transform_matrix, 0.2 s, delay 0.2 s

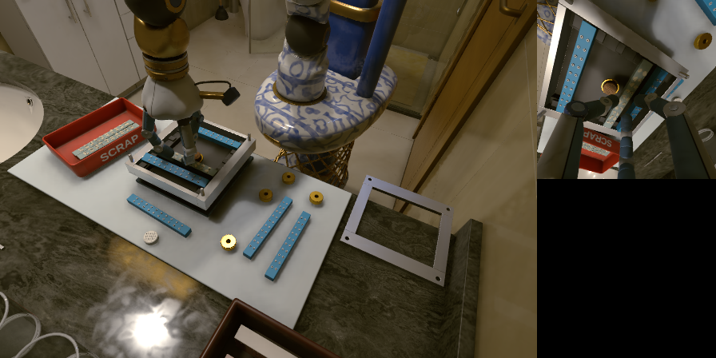R 520 58 94, 8 2 -100, 97 21 9, 26, tips 0 -21 147, 18 11 146, -18 11 146. Camera 722 414 481, -51 -39 -77, -65 76 4
matrix: -0.211 0.974 0.083 0.520 0.978 0.210 0.017 0.058 -0.001 0.085 -0.996 0.094; gripper: 0.026; thumb: 0.000 -0.021 0.147; index: 0.018 0.011 0.146; middle: -0.018 0.011 0.146

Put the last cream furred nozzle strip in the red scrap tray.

matrix: -0.211 0.974 0.083 0.520 0.978 0.210 0.017 0.058 -0.001 0.085 -0.996 0.079; index: 0.018 0.011 0.147; middle: -0.018 0.010 0.146
